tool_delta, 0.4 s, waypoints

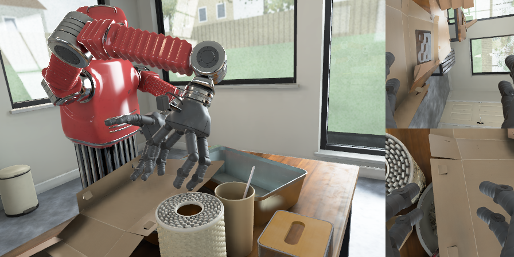R -63 210 490, -41 86 -30, -70 -9 70, 71, tips 18 -43 147, 18 43 147, -18 43 147, -18 -43 147. L -168 186 599, -48 19 -86, -24 -97 -8, 126, tips 18 74 147, 18 -74 147, -18 -74 147, -18 74 147. Camera 360, -2 24 97, 100 8 0

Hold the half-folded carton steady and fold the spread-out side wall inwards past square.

R487496516504508481499t500500500i500499500m500499500r500501500 L500473501
